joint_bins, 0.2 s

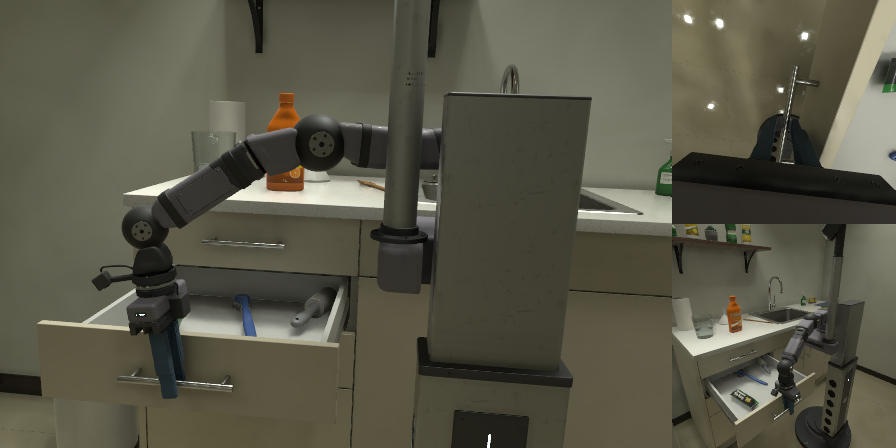R joints -106 77 47 1 64 16, -87 509 35, 3 -14 -99, 100 0 3, 27. Torso joints 718. Camera -925 155 492, 98 10 -19, 11 -99 4

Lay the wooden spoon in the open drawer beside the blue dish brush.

128 113 133 128 138 130 53 128
